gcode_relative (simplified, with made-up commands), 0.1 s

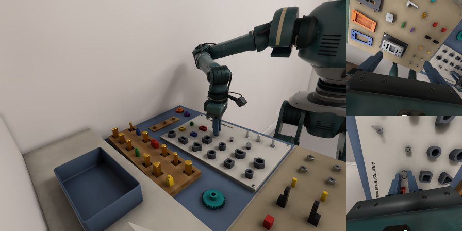R 364 -348 35, 1 0 -100, 99 12 1, 18. L 524 98 270, 0 0 -100, 0 -100 0, 110. Base. Camera 959 -111 420, -72 -53 -44, -55 83 -8

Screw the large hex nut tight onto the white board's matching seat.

T1 G91 G1 X0.5 Y-0.2 Z-0.1 A0.1 B0.1 C-6.3 S9.1
